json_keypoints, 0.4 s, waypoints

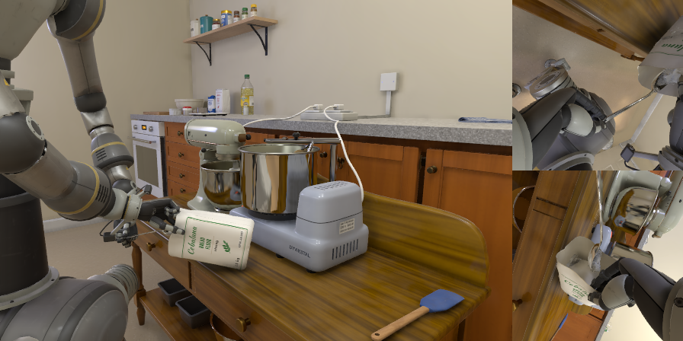R 382 147 111, 88 -21 -42, 24 97 1, 0, tips 13 33 104, 20 43 105, 5 44 105, -9 36 46, -18 35 43. L 213 184 73, 30 -95 5, -19 -1 98, 0, tips 13 -35 104, 20 -44 106, 5 -44 105, -9 -36 47, -18 -36 43. Camera 661 -622 408, -12 98 -18, 99 12 -1
{"right": {"points": [276.6, 172.6, 162.0, 380.0, 137.6, 111.2, 384.8, 157.1, 111.4], "thumb": [13.1, 32.8, 103.9], "index": [19.9, 43.2, 105.1], "middle": [5.5, 44.2, 104.9], "ring": [-8.8, 35.7, 46.2], "little": [-18.1, 34.7, 42.5]}, "left": {"points": [176.9, 298.5, 67.0, 210.7, 184.0, 82.5, 214.5, 184.2, 62.9], "thumb": [12.6, -34.8, 104.2], "index": [19.9, -44.1, 105.8], "middle": [5.2, -44.2, 104.7], "ring": [-8.7, -35.8, 47.0], "little": [-18.4, -35.6, 42.6]}}

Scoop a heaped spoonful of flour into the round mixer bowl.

{"right": {"points": [277.7, 172.8, 162.0, 380.6, 137.2, 110.6, 385.4, 156.6, 110.8], "thumb": [18.4, 49.1, 96.8], "index": [17.6, 34.6, 101.3], "middle": [4.7, 36.7, 101.6], "ring": [-9.0, 35.8, 46.9], "little": [-17.7, 34.7, 42.7]}, "left": {"points": [177.3, 298.6, 67.0, 211.0, 184.0, 82.6, 214.8, 184.2, 63.0], "thumb": [13.8, -54.8, 95.2], "index": [16.0, -28.8, 97.6], "middle": [4.8, -39.3, 102.4], "ring": [-9.0, -35.2, 46.8], "little": [-18.0, -35.1, 43.0]}}
